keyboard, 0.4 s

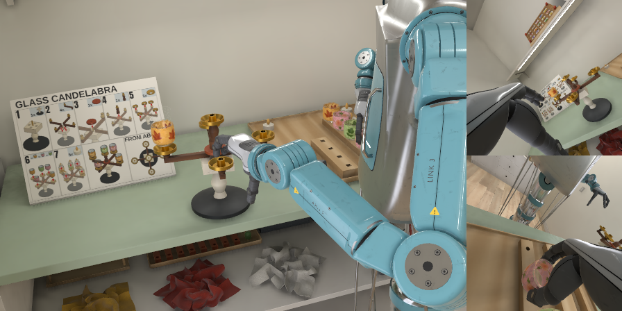R 338 696 1497, 0 100 0, -41 0 -91, 53, tips 15 11 124, 24 79 126, 7 80 126. L -34 509 961, -30 83 48, 44 56 -70, 96, tips 15 12 123, 21 -106 124, 4 -106 125. Base. Camera 763, -3 44 90, 100 8 0

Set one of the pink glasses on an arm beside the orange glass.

R> r5 x17 thumb 1 11 -1 index -1 -3 0 middle 0 -5 -1
